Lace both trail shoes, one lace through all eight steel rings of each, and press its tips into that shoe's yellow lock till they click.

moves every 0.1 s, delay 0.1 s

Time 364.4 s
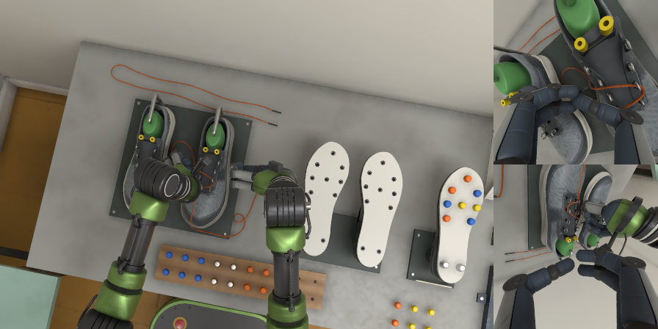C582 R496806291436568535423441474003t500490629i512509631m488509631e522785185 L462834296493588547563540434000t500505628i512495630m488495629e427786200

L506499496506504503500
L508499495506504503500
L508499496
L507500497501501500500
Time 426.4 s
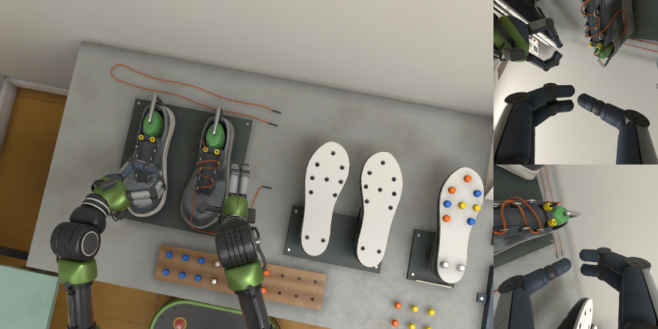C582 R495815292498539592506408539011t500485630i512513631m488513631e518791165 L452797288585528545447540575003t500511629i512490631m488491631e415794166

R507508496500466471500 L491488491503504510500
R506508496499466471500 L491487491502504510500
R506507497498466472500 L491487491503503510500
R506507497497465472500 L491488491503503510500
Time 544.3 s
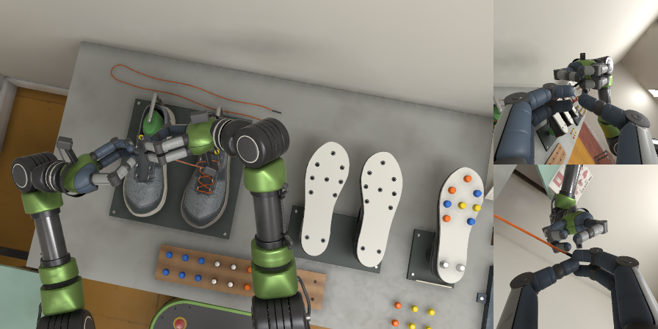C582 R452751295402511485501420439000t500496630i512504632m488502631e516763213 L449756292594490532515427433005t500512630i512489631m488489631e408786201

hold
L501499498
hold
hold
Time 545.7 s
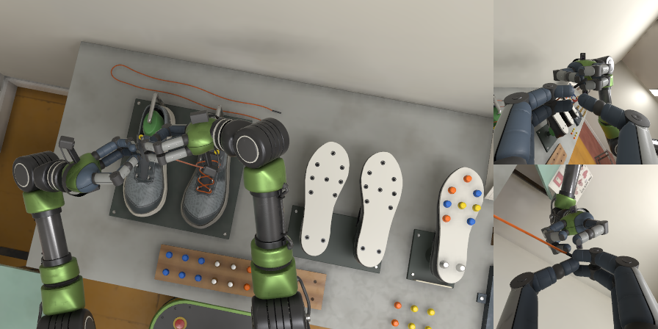C582 R452751295402511485501420439000t500496630i512504632m488502631e516763213 L451755293594491532516428432005t500512630i512489631m488489631e409786202

L514498503
Rt500503499
Ri500496498 Lt500498502i500505500m500505500
Rt500504499i500495498 Lt500498502
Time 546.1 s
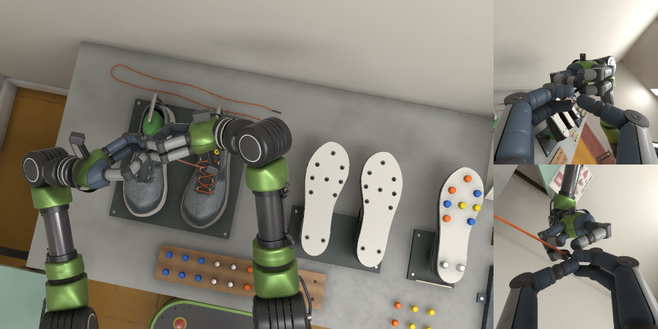C582 R453751296402511485500421439000t500496629i512504631m488502631e516763213 L455755294594490532516428432003t500509627i512489631m488489631e410786203

Rt500504498m500496498 Lt500498503i500505500m500505500
Lt500502502i500501499m500501499
Lt500500501i500502498m500502498
Lt500499500i500504498m500504498
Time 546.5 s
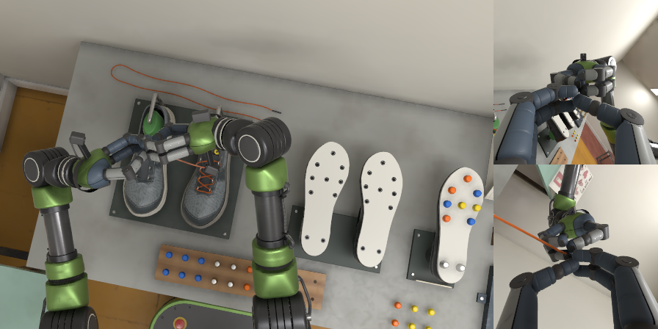C582 R453751296402511485501421439000t500496629i512504632m488502631e516763213 L455755294594490532516428432000t500505627i512494630m488494630e410786203

hold
Li500503499m500503499
hold
hold
L501499499
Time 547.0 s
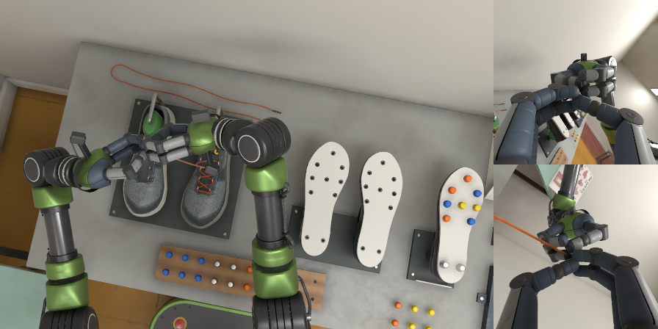C582 R453751295402511485501421439000t500496629i512504632m488502631e516763213 L455755294594491532516428432000t500504626i512496630m488496630e410786203

hold
hold
hold
hold
Lt500501501i500501500m500501499
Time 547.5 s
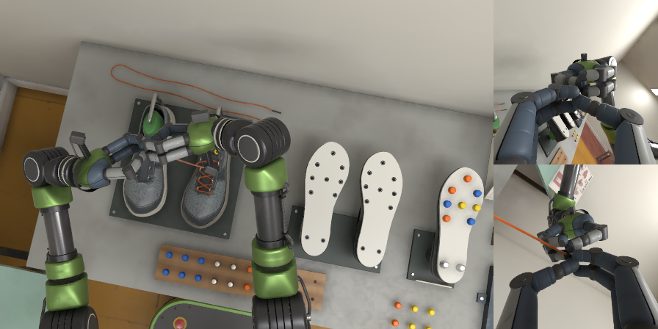C582 R453751295402511485501421439000t500496629i512504632m488502631e516763213 L455755294594491532516428432000t500504626i512496630m488496630e410786203

L503498498t500504502i500497500m500497500
Lt500507503i500494501m500494501
Lt500507503i500494501
Lt500509504
Lt500509505
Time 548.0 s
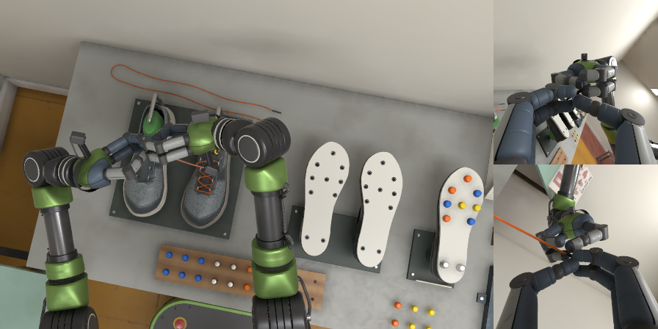C582 R453751295402511485501420439000t500496629i512504632m488502631e516763213 L455755294594491532516428432000t500506626i512491630m488491631e410786203

L503498498t500510505
Lt500510506
Lt500510506
Lt500510506
L499498496t500510506
L492499494t500511506
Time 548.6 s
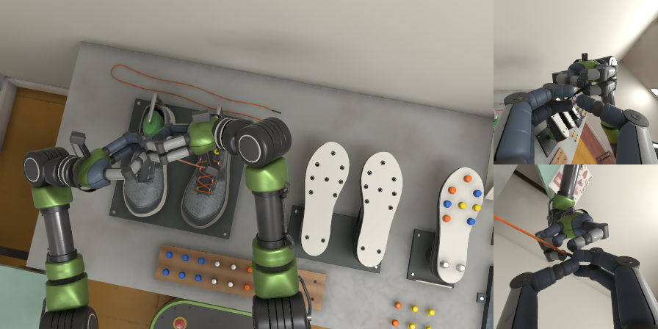C582 R453751295402511485501420439000t500496629i512505631m488502631e516763213 L454755294594491532516428432003t500510628i512490631m488490631e410786203

L486499492t500510506
L482500492
Rt500504498m500497498 L485500494t500502502
Rt500503499i500496498m500498499 L491500496t500494497
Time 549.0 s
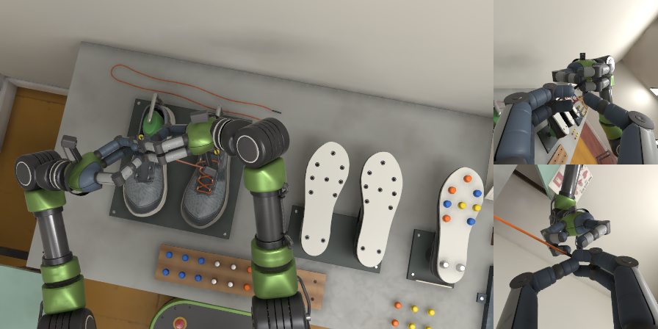C582 R452751295402511485501420439000t500496629i512504632m488502631e516763213 L449756292594491532516428432013t500520634i512490631m488490631e408786201

Lt500493496
Lt500493496
hold
hold
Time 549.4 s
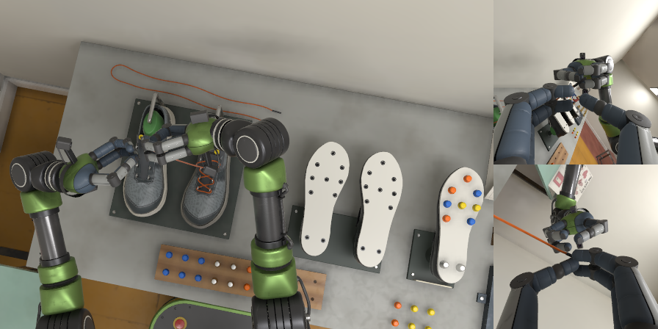C582 R452751295402511485501420439000t500496630i512504632m488502631e516763213 L448756292594491532516428432005t500512630i512490631m488490631e408786201

L504499499501498501500
L509499501501495503500
L514498502501493504500
L516498502501493504500
L516498502500495502500
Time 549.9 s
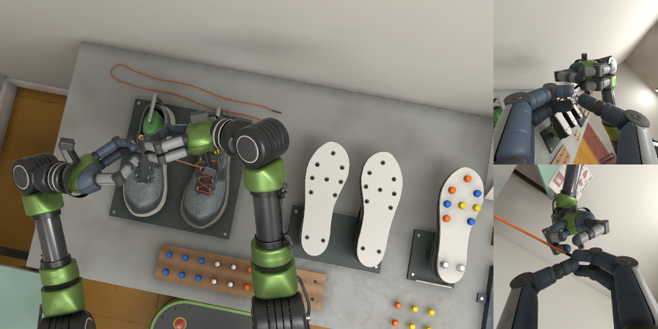C582 R452751295402511485501420439000t500496630i512504632m488502631e516763213 L451756293593493537522429433005t500512630i512490631m488490631e409787199

L514499503500497501500
L510499503
Ri500496497m500497498 Lt500502502
Rt500504498 Lt500498503i500505500m500505500
